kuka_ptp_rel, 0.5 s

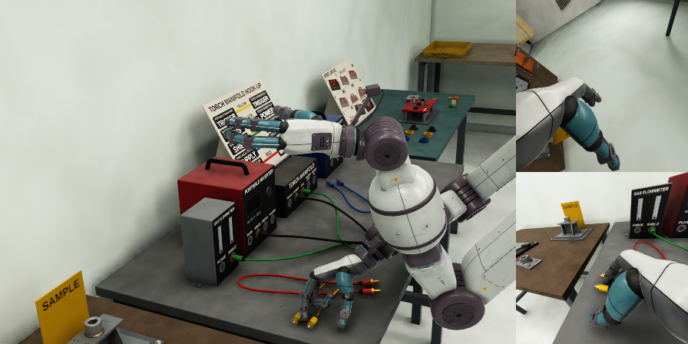R joints 51 16 -70 103 9 -61 97, 600 251 23, 2 63 -78, 100 -8 -3, 47, tips 22 11 154, 22 104 155, 9 54 92. L joints 45 -3 20 133 -2 -66 80, 693 376 547, 95 -31 10, -31 -95 -2, 119, tips 21 14 152, 30 -130 154, 6 -130 154. Torso joints 536. Base. Camera 249 1442 881, 36 -86 -36, -93 -37 -4

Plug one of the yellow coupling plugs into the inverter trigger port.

R: PTP_REL {A1 0.96, A2 -0.44, A3 0.77, A4 -2.63, A5 1.59, A6 1.71, A7 -1.36}
R: GRIP(46.8)
